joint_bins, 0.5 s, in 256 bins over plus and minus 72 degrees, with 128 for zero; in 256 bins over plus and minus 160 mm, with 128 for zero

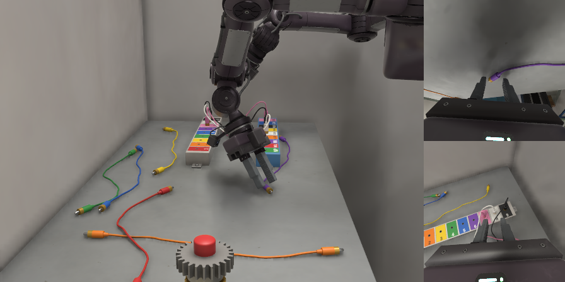R joints 62 46 -63 93 -60 -38 110, 647 -199 152, 61 5 -79, 9 -100 0, 27. L joints 94 24 -132 88 -75 31 133, 358 212 27, -55 14 -82, -25 -97 0, 37. Torso joints 792. Base. Camera -12 1230 437, 43 -86 -28, -90 -44 -1

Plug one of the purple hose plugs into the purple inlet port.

128 128 128 128 128 128 128 62 125 128 127 127 130 126 128 85 128 128 128 128
